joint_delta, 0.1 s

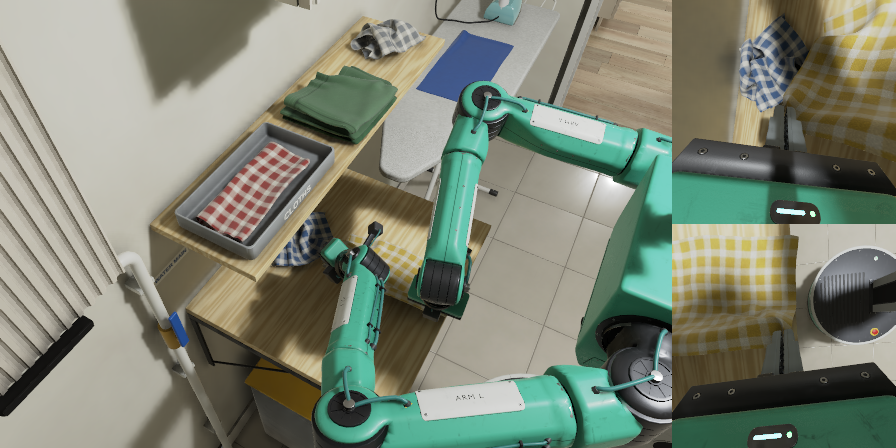R joints 97 -7 -105 100 -83 93 11, 404 92 108, 5 -34 -94, -100 -8 -2, 2. L joints 91 39 -109 108 41 -43 -3, 669 95 107, 63 -35 -69, -74 0 -67, 2. Torso joints 670. Base. Camera 285 716 1110, 32 -55 -77, -87 -50 -1

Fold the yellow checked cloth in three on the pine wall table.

R484474491468493495500498 L500515485488529530468498 B500500500
